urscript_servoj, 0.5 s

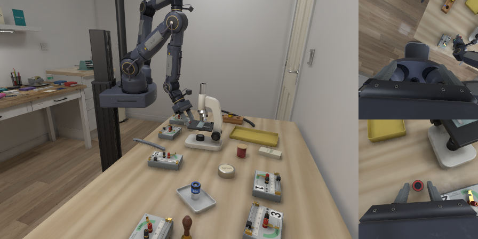R joints 12 46 -17 134 18 -44 -6, 383 -362 45, 46 -34 -82, -59 -80 0, 46. L joints -60 17 -10 79 -10 100 50, 309 -2 497, 0 0 -100, 0 -100 0, 110. Torso joints 543. Camera 280 -1419 441, 4 94 -34, 100 -3 2
servoj([0.2084, 0.8066, -0.3025, 2.3355, 0.3142, -0.7605, -0.1095]) # right
rq_move(149) # right
servoj([-1.0440, 0.2930, -0.1684, 1.3770, -0.1760, 1.7457, 0.8688]) # left
rq_move(0) # left
set_torso([0.543])

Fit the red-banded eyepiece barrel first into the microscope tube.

servoj([0.1906, 0.7741, -0.3112, 2.3435, 0.3284, -0.7345, -0.1229]) # right
rq_move(209) # right
servoj([-1.0440, 0.2924, -0.1685, 1.3780, -0.1760, 1.7455, 0.8690]) # left
